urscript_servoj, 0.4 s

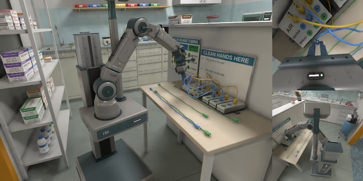R joints -83 30 6 94 -19 47 65, 127 572 803, 19 18 -97, 57 -82 -4, 16. Torso joints 320. Base. Camera 884 -295 1193, -79 48 -37, 53 84 -5
servoj([-1.4428, 0.5205, 0.1111, 1.6408, -0.3278, 0.8218, 1.1332])
rq_move(219)
set_torso([0.320])
set_base([0.000, 0.000, 0.0000])

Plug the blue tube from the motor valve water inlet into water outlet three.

servoj([-1.4958, 0.5030, -0.0509, 1.7633, -0.6576, 0.4823, 1.1562])
rq_move(255)
set_base([0.000, 0.000, -0.0003])
